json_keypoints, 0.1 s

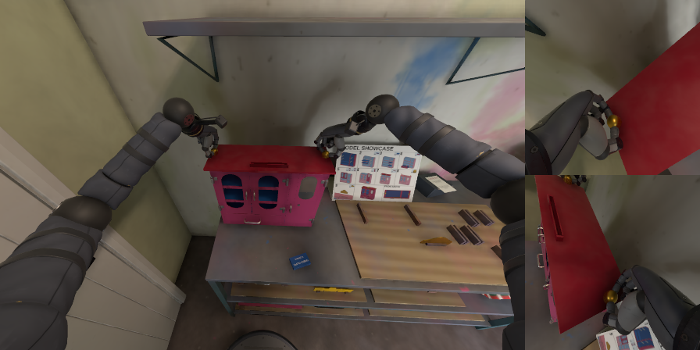R 656 -216 1191, -1 0 -100, 75 66 -1, 9, tips 17 29 107, 18 63 108, 7 43 66, -10 40 59, -21 40 53. L 660 198 1190, -1 0 -100, -99 11 1, 9, tips 18 -29 107, 18 -63 108, 6 -44 65, -10 -41 58, -21 -40 53. Base. Camera 133 2 1571, 73 2 -68, 3 -100 0
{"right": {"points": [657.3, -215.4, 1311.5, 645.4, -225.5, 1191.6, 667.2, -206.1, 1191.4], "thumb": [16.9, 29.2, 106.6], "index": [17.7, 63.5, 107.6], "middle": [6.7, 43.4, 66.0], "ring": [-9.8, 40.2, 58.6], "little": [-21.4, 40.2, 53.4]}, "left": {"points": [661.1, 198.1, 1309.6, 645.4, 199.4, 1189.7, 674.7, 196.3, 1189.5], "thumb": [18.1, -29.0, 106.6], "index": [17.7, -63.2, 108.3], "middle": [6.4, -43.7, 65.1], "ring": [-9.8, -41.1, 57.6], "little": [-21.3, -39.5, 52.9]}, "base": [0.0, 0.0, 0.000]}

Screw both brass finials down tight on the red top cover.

{"right": {"points": [654.6, -216.8, 1309.3, 644.2, -220.1, 1189.3, 663.1, -213.5, 1189.2], "thumb": [18.4, 35.5, 103.8], "index": [19.7, 55.6, 104.5], "middle": [6.7, 43.4, 64.5], "ring": [-9.8, 41.0, 57.1], "little": [-21.2, 40.7, 52.6]}, "left": {"points": [661.4, 197.7, 1308.4, 651.5, 202.6, 1188.5, 669.1, 193.1, 1188.3], "thumb": [17.8, -34.7, 103.7], "index": [19.9, -54.2, 104.4], "middle": [6.4, -43.7, 63.1], "ring": [-9.9, -41.5, 57.0], "little": [-21.3, -40.5, 51.6]}, "base": [-0.2, 0.0, 0.000]}
